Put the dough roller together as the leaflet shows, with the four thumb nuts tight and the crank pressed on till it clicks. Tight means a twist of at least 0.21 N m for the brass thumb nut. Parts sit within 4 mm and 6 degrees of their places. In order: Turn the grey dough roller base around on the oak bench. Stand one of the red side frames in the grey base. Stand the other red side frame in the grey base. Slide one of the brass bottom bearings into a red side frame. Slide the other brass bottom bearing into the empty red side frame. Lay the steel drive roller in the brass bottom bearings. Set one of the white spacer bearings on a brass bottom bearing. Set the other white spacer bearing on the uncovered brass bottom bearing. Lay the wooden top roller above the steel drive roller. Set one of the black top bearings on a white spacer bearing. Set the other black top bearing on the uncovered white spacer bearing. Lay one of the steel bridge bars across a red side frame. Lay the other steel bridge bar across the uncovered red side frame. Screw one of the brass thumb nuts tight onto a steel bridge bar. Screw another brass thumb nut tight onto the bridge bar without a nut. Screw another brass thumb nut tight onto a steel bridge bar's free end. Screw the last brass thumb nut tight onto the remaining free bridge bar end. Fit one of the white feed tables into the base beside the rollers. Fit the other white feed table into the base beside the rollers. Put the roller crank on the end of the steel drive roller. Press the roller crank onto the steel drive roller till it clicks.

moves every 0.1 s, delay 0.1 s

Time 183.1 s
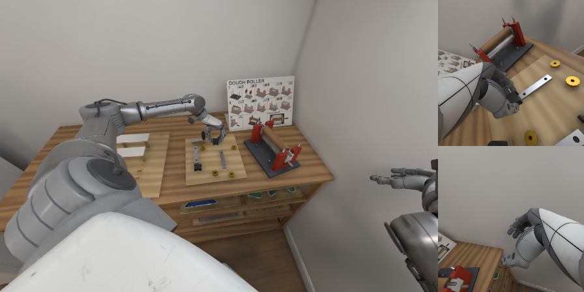C547 R614596307488571570599501516050t513518634i525584635m506584636r489584632e618620206 L493648396501599487400500493024t515470634i525429635m506429635r489432632e406578345 E536547

L534451509500473500500t501479494
L535458508500471499500t501479494r500504499
L534466508500470499500t501479494
L533476507500469500500t501479494
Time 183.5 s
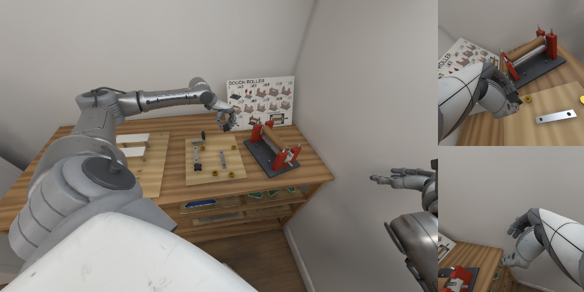C547 R614596307488571570599501516050t513518634i525584635m506584636r489584632e618620207 L507629400505599488410499457024t515470634i525429635m507430635r488432631e408571348 E536547

L531482507500468500500t501479494
L531486507501468500500t501479494
L531487507501468500500t501479494
L531487506500468500500t501479494
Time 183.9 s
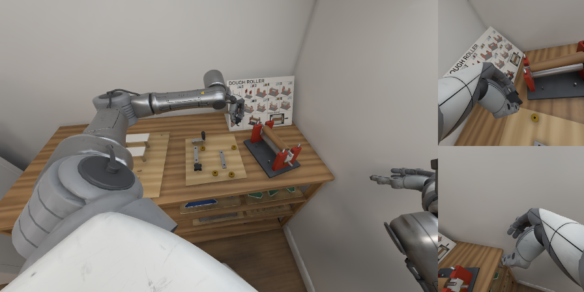C547 R614596307488571570599501516050t513518634i525584635m506584636r489584632e618620207 L520621404510599491437499423024t515470634i525429635m507429635r488432632e417575352 E536547

L531488506500468500500t501479494
L532491507500468500500t501479494
L534494508500468501500t501479494
L538499508500468501500t501479494
